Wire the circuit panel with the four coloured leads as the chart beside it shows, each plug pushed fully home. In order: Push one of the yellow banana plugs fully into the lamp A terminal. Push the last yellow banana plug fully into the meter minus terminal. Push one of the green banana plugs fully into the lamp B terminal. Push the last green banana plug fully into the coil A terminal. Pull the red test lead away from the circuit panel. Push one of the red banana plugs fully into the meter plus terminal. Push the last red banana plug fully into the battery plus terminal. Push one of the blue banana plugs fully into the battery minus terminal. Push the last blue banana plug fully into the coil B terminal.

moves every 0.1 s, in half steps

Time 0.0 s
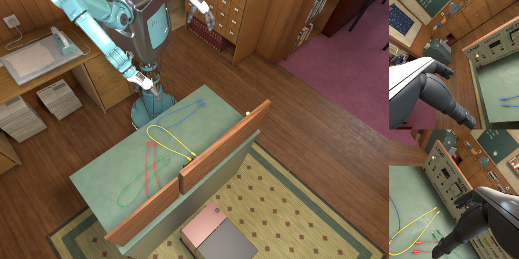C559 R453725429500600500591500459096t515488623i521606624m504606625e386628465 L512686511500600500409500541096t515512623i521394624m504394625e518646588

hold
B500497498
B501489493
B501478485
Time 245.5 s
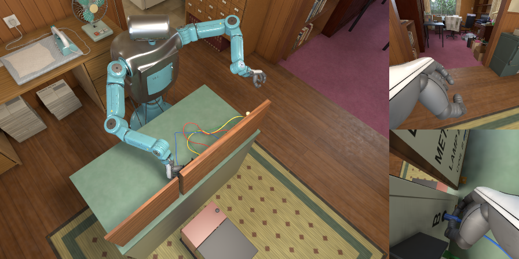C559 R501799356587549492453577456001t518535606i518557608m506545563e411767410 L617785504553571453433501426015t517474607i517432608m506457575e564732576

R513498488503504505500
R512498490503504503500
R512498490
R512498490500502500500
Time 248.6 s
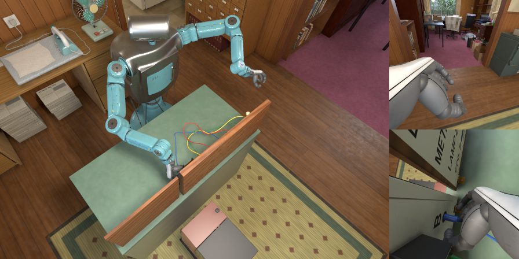C559 R501799356586551490450576459029t516516607i516578607m506543575e412766409 L617785504552571453433501426015t517474607i517432608m506457575e564732576

R469482520
R450468532
R435462547m500500499
R427458556
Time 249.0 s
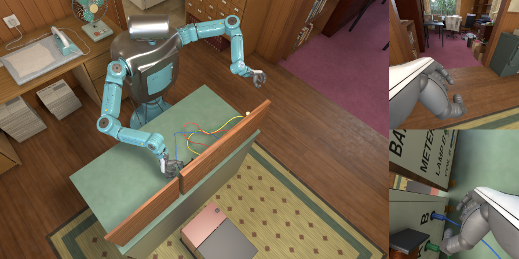C559 R492793362586551490450576459029t516516607i516578607m506543575e400765409 L617785504552571453433501426015t517474607i517432608m506457575e564732576

R423458563
R425458566
R427460566e413466514
R427462564502498500500
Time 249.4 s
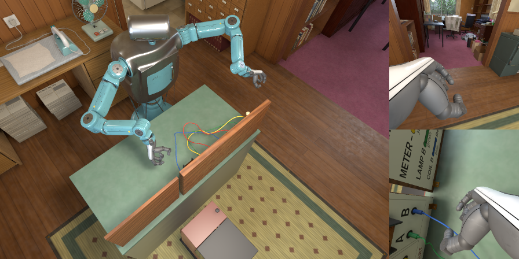C559 R476785376586550490450576459029t516516607i516578607m506543574e381760411 L617785504552571453433501426015t517474607i517432608m506457575e564732576

R432464559
R444470551
R464480535
R480490518
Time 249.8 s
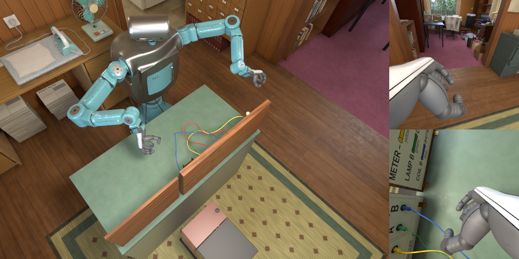C559 R464778387586551490450576459029t516516607i516578607m506543574e368753415 L617785504552571453433501426015t517474607i517432608m506457575e564732576

hold
R498498502
hold
hold
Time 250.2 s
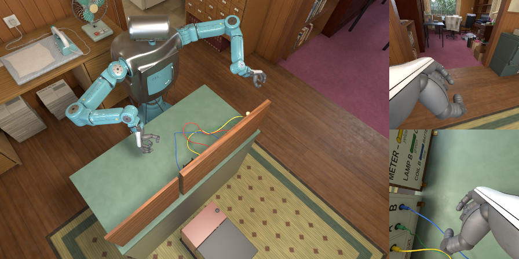C559 R463778388586551491450577459029t516516607i516578607m506543574e367753416 L617785504552571453433501426015t517474607i517432608m506457575e564732576

hold
hold
hold
hold
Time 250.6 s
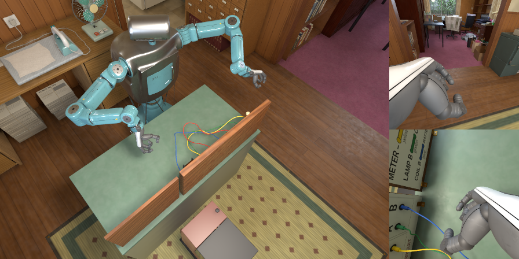C559 R463778387586551491450577459029t516516607i516578607m506543574e367753416 L617785504552571453433501426015t517474607i517432608m506457575e564732576

hold
hold
hold
hold
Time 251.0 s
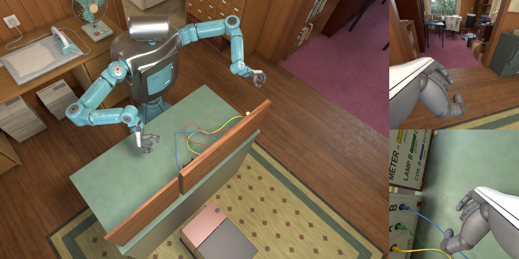C559 R463778387586551491450577459029t516516607i516578607m506543574e367753416 L617785504552571453433501426015t517474607i517432608m506457575e564732576

done
